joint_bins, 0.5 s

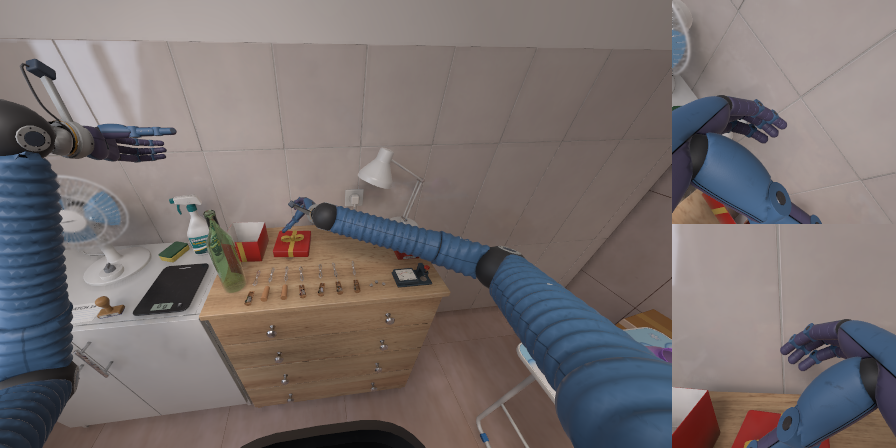R joints 67 30 -74 101 16 -51 112, 840 80 141, 36 69 -63, 93 -27 23, 116, tips 15 -24 140, 23 108 142, 6 105 142, -10 104 137. L joints 45 35 3 124 44 -93 116, 705 338 468, 65 -74 -17, -64 -66 39, 116, tips 15 27 139, 23 -111 142, 6 -111 142, -11 -112 137. Torso joints 389. Camera 96 -9 604, 82 -10 -56, -12 -99 0

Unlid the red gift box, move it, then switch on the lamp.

151 92 115 100 144 110 105 171 128 142 129 128 114 128 128 115 128 128 117 128 128 128 128 128 128 128 128 255 128 128 128 128 128 128 128 128 128 128 128 128 128
